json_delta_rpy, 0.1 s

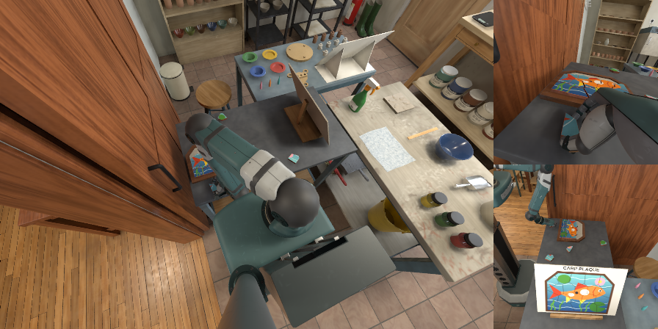R 372 173 16, 12 52 -84, 98 -20 1, 23, tips 15 19 125, 15 71 125, 6 43 73. Base. Camera -3 149 986, 40 -17 -90, -40 -92 0

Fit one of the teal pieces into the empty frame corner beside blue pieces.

{"arm": {"position": {"x": 0.2, "y": 0.7, "z": 0.0}, "rotation": {"roll": -4.9, "pitch": 0.3, "yaw": 5.0}, "grip": 0.08, "middle": {"middle_x": 0.0, "middle_y": 0.1, "middle_z": -1.5}}}
